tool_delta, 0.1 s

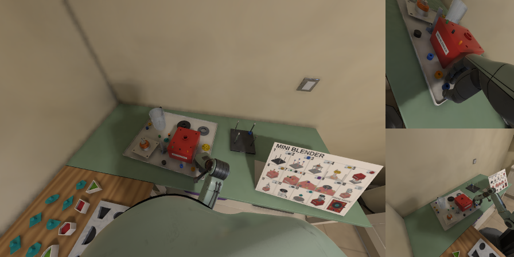R 48 738 317, 1 100 -3, -35 3 94, 26, tips 19 34 149, 31 79 150, 9 79 150, -14 48 79. Base. Head -29 49. Camera 773, 0 76 65, 100 0 0

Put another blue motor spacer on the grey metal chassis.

R500500509500500500501t500500500i499499501m500501500r500501499 B500500500
